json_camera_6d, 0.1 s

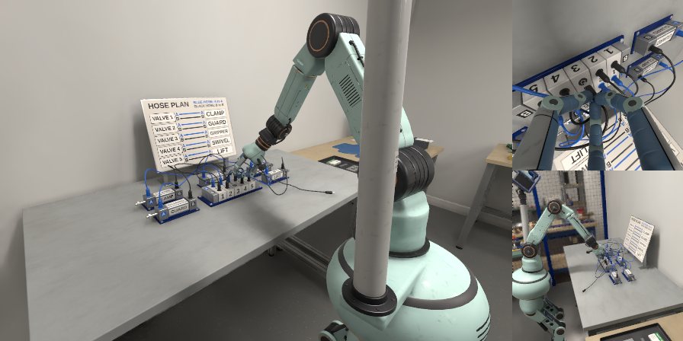R -80 9 1002, -65 68 34, -75 -63 -20, 5, tips 0 -17 146, 8 0 143, -6 -1 141. Base. Camera 1321, 3 -93 -36
{"arm": {"position": [-0.080, 0.009, 1.002], "rotation": [-0.077, 0.382, -0.921, -0.755, -0.626, -0.197], "gripper": 0.005, "thumb": [0.000, -0.017, 0.146], "index": [0.008, 0.000, 0.143], "middle": [-0.006, -0.001, 0.141]}, "base": [0.000, 0.000, 0.000]}

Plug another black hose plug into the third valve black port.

{"arm": {"position": [-0.083, 0.014, 1.007], "rotation": [-0.089, 0.388, -0.918, -0.762, -0.620, -0.188], "gripper": 0.007, "thumb": [0.000, -0.016, 0.146], "index": [-0.007, -0.003, 0.135], "middle": [0.009, -0.003, 0.131]}, "base": [0.000, 0.000, 0.000]}
